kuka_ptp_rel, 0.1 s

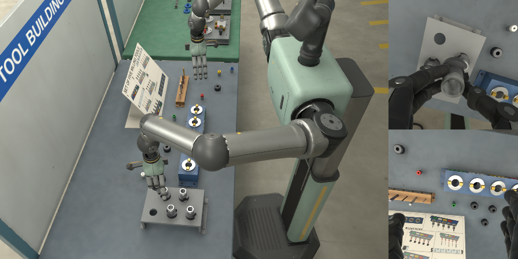R joints -5 118 2 128 -69 20 43, 373 -429 363, 0 0 -100, 0 100 0, 126, tips 0 -75 145, 23 74 147, 0 74 147, -23 74 147. L joints 104 16 -119 81 -67 17 -114, 600 108 258, 1 -1 -100, 3 -100 1, 16, tips 0 17 143, 23 -13 145, 0 -17 146, -23 -87 141. Torso joints 896. Base. Camera 475 819 1346, -3 -66 -75, -99 10 -5

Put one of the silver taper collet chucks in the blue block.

R: PTP_REL {A1 -0.05, A2 0.03, A3 0.06, A4 0.01, A5 0.02, A6 0.01, A7 0.04}
L: PTP_REL {A1 0.30, A2 -1.13, A3 0.64, A4 2.12, A5 0.09, A6 -0.47, A7 -0.65}
L: GRIP(1.3)
